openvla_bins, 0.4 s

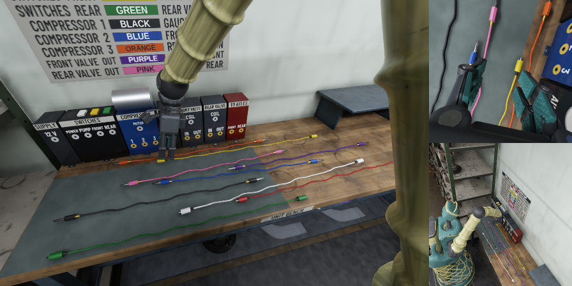R -166 20 622, -22 81 55, -23 -59 77, 56. Head -4 39. Camera 500, 0 -78 -62

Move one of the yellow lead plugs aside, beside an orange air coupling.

120 133 167 137 142 108 127 128 128
